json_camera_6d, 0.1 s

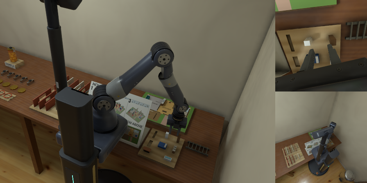R 221 250 1387, -8 80 60, 97 20 -14, 36. Base. Camera 1062, 8 -81 -57
{"arm": {"position": [0.221, 0.250, 1.387], "rotation": [0.227, -0.570, 0.790, 0.971, 0.197, -0.136], "gripper": 0.036}, "base": [0.000, 0.000, 0.000]}

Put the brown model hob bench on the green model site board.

{"arm": {"position": [0.223, 0.277, 1.353], "rotation": [0.374, -0.518, 0.769, 0.924, 0.276, -0.264], "gripper": 0.036}, "base": [0.000, 0.000, 0.000]}
